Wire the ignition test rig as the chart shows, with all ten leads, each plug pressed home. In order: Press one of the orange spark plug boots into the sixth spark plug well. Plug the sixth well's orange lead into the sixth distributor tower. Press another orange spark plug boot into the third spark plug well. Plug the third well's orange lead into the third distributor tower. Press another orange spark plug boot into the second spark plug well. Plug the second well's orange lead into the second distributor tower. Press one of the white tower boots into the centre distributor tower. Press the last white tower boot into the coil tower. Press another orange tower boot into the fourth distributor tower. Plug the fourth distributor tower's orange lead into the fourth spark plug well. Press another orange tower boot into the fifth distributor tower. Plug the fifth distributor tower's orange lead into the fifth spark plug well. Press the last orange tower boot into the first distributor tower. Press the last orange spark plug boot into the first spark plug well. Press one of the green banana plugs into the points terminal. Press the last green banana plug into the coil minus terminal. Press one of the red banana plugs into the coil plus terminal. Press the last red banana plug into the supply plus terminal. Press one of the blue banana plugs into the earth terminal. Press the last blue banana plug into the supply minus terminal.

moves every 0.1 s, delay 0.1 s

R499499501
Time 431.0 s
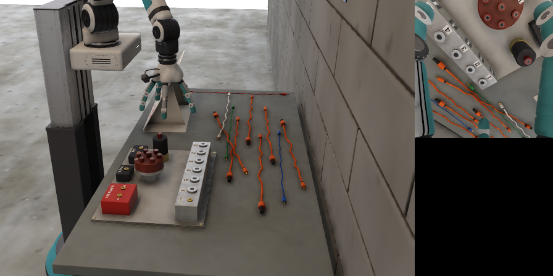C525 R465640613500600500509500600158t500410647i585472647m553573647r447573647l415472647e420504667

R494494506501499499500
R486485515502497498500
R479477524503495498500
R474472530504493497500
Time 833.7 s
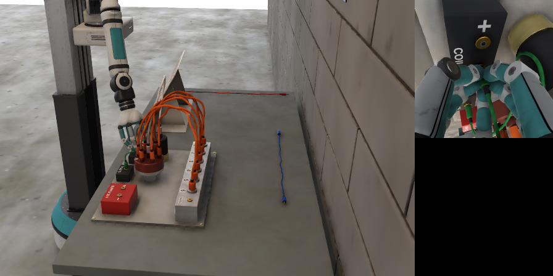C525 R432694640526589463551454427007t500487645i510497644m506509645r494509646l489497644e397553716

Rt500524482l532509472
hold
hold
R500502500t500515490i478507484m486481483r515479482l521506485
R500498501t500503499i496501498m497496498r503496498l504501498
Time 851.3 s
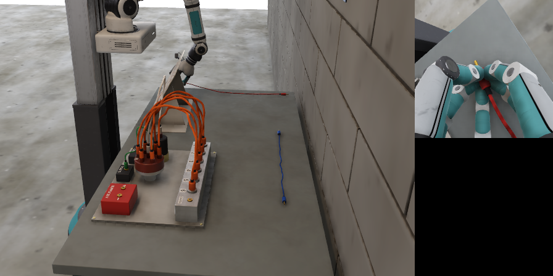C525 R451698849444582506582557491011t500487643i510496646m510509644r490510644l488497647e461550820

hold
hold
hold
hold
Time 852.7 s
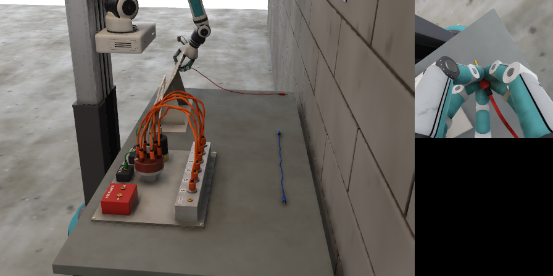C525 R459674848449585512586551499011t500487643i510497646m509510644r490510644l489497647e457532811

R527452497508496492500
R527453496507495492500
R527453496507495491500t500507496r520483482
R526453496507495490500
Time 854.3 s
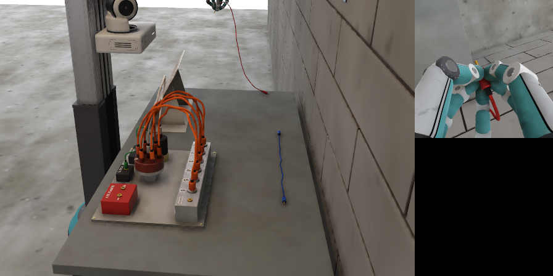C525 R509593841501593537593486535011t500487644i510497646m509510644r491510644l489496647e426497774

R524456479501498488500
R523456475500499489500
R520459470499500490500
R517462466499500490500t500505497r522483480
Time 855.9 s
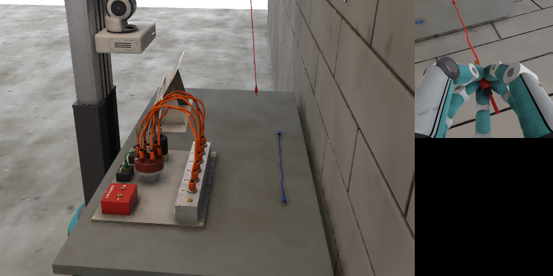C525 R527552769539591517585458532011t500487644i511497646m509510644r491510644l489497646e401493762

R491503446494506502500m478486483
R490504446494505502500
R490503445494505503500l534510470
R490503445494506503500
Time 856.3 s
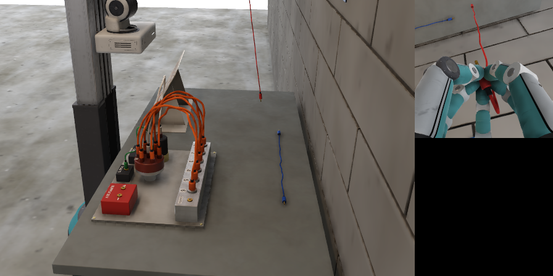C525 R523554745537593506588463529011t500487644i511497646m509510644r491510644l489496646e400493762

R491503446495506503500
R491503447495505504500
R491504448495505504500
R492503450495505503500r523485481
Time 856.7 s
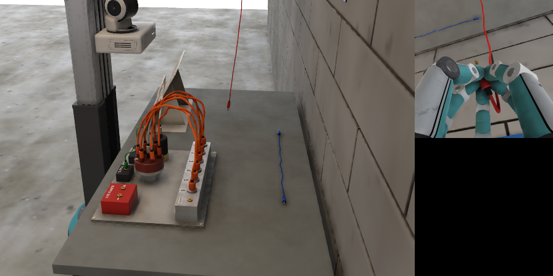C525 R519555722532595497592470524011t500487644i511497646m509510644r491510644l489497646e404493761

R492503454496504503500
R493502458497503503500
R493502463497503503500
R494502468497503503500
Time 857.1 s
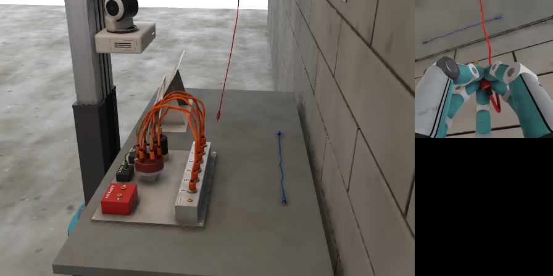C525 R516557701527596490595476520011t500487644i511497646m509510644r491511644l489497646e411494757

R494502473497502502500
R495501476498502501500
R496500480499502501500
R496503485499502501500l534510469
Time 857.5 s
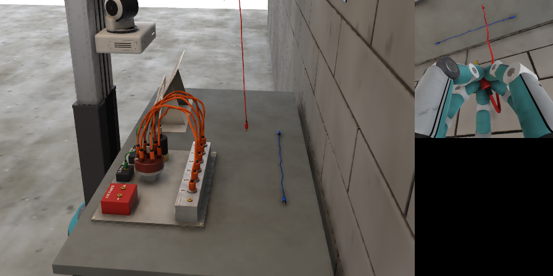C525 R514557690524596487596479518011t500487644i511497646m509510644r491511644l489497646e414495754

R493518490499501500500
R488534494500501498500
R480542494501502496500i474511479
R472542491501502495500
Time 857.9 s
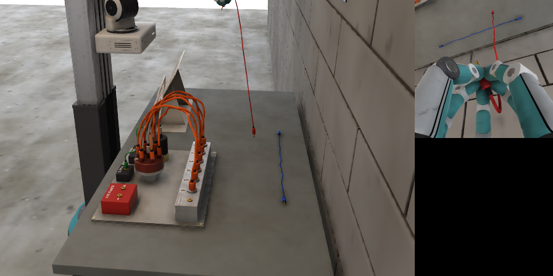C525 R510570686526596487596476516011t500487644i511497646m509510644r491511644l489497646e413494754

R467541489502502495500
R468538490502501496500
R480523494501501498500
R492507498
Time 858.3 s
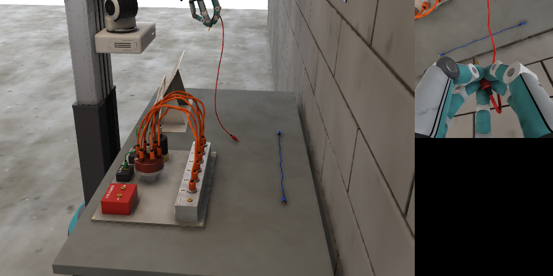C525 R498585682531594489595470513011t500487644i511497646m509510644r491511644l489497646e409494756

Rm477486482
hold
hold
Rr523486482
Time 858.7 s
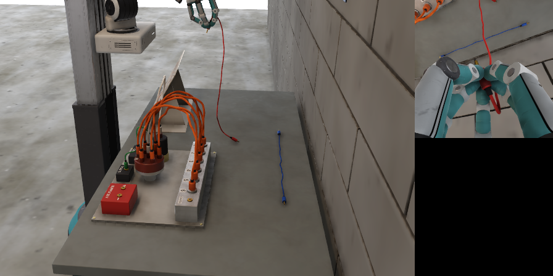C525 R498585682531594488595471513011t500487644i511497646m509510644r491511644l489497646e409494756

hold
hold
R491510497500500498500
R476526492501501496500i474512479
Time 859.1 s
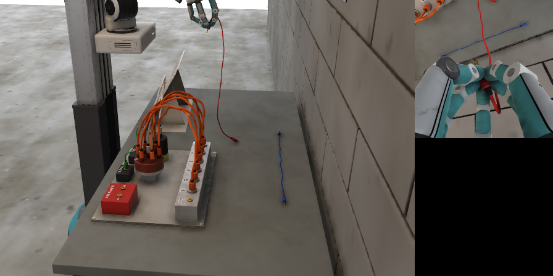C525 R498586682531594488595470513011t500487644i511497646m509510644r491511644l489497646e409494756

R466537489502502495500
R463539488502502495500
R464539488502502496500i474511478
R464539488501502496500
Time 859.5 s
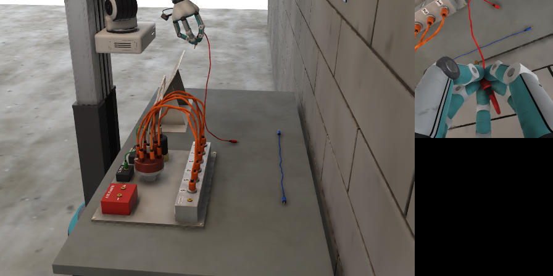C525 R484601678538592490593463510011t500487644i511497646m509510644r491511644l489497646e407494755

R464538488501502496500
R464538488502502496500m477487482
R464538488502502496500
R464538488501502495500t500503498
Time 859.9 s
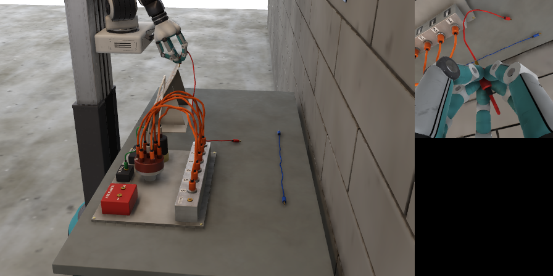C525 R469618672543590492590457506011t500487644i511497646m509511644r491511644l489497646e409495748

R463538488501501495500
R463538488501501496500
R464538488501502496500i474511479
R464538489501502496500
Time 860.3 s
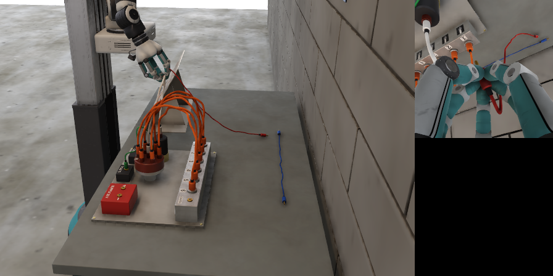C525 R453635667550586493587450503011t500487644i511497646m509511644r491511644l489497646e409498733

R464538488502502496500m476486482
R465539488502502496500
R466539488501502496500
R466539488501502496500
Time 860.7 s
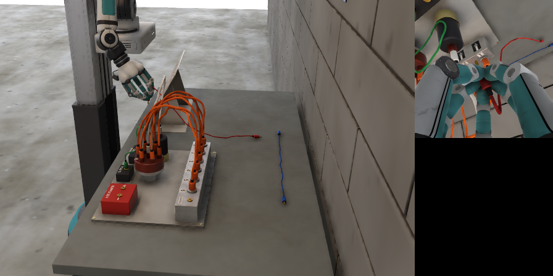C525 R438652662555583494583444499011t500487644i511497646m509511644r491511644l489497646e404508714

R467540488501502496500
R468541488501502496500
R472542488502502496500
R476544487502502496500
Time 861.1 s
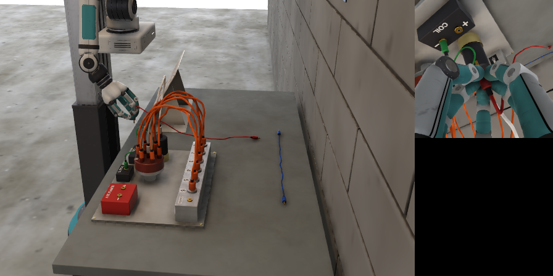C525 R424670656561579494579439496011t500487644i511497646m509511644r491511644l489497646e393523697

R493540488501502497500
R516532490500501498500l533510470
R530520494500501499500
R530511497
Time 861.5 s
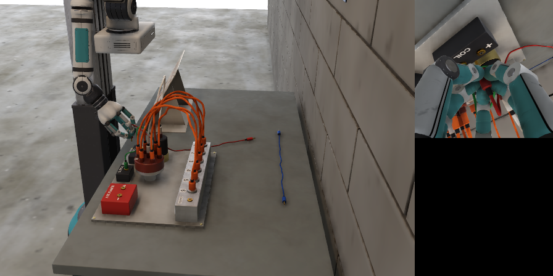C525 R426686650565576495576435493011t500487644i511498646m509511644r491511644l489497646e390542684

R520504499
R509501500r524486481
hold
hold
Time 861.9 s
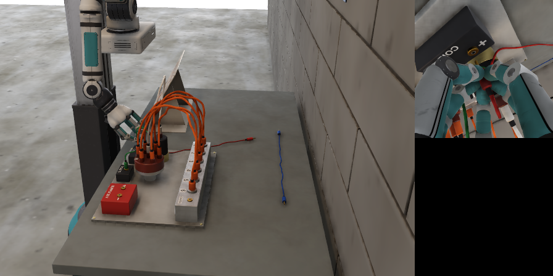C525 R432688650565576495576435493011t500487644i511498646m509511644r491511644l489497646e394543683

hold
hold
R501499502
Rt501503499
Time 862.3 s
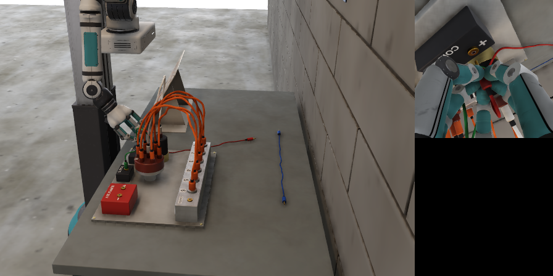C525 R432688650565576495576435493011t500487644i511498646m509511644r491511644l489497646e394543683

R501499502t501503499i474512479
Rt501503499
Ri474512478m476486481
hold
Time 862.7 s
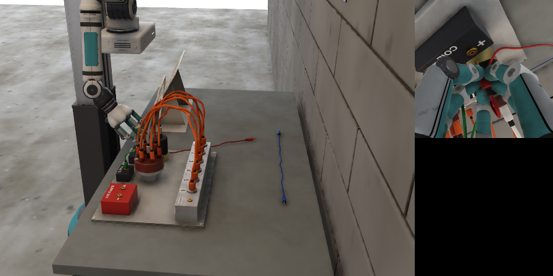C525 R432688650565576495576435493011t500487644i511498646m509511644r491511644l489497646e394542683

R501501501500499501500
R501503502499499501500
R501504502499499501500
R500504502
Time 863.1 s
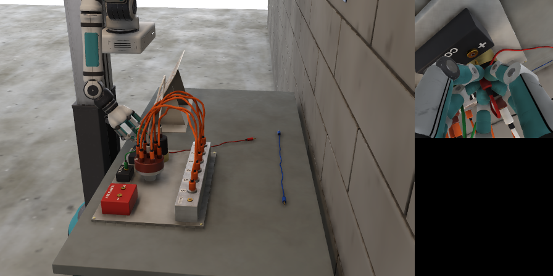C525 R432689651564577495576436494011t500487644i511498646m509511644r491511644l489497646e395543683

R500504501
R500504500
R501504500
R501503501
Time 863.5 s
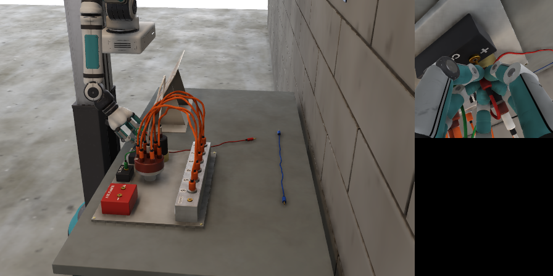C525 R432691650564577495577436494011t500487644i511498646m509511644r491511644l489497646e395544682

R501503501m475486481
R501506501t501503499i474511479l533510471
R501508501t501502499
R502510501t501502499
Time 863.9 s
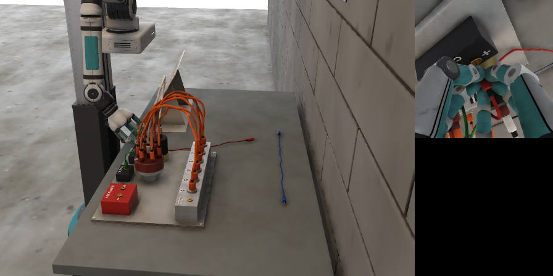C525 R432692650564577495576436494012t500489643i511499646m509512644r492513644l489499646e394546681

R503512501t500512491i473506479m485479483r514479483l528506479
R503514501t500511492
R503515501
Rt500509494i474504481
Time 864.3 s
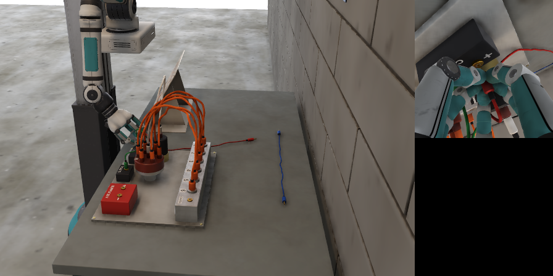C525 R431694651564577495576436494010t500491641i511500645m509512644r491512644l489500646e394548680

hold
Rr515480484
Rl528506479
hold
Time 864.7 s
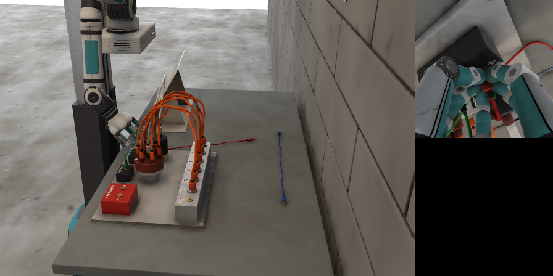C525 R432695650564577495577436494010t500490641i511499645m509511644r490511644l489499646e395549680

hold
R502501501t500509495i476506483m486482486r514482486l526506482
R501499501t500504498i488503494m493492495r507492495l513503493
R500499501t500500499i500501500m499500500r501500500l500501500
R500499501t500500499i500500499m500501500r500501500l500500499
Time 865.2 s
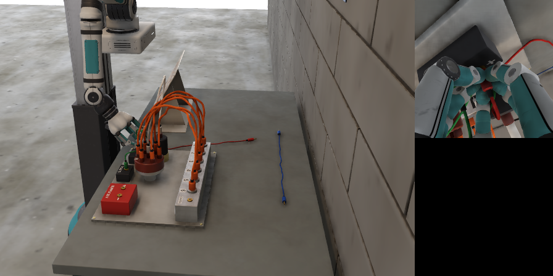C525 R432695650563577495577436494011t500490642i511499646m510512645r490512645l488499647e394548680

R497495502t500499499i500500499m500500499l500500499
R493490502t500499500i500500499m500500499r500500499l500500499
R489485502t500498500i501500499m500501499r500501499l499500499
R485482502t500497501i503499500m501502499r499502499l497499500
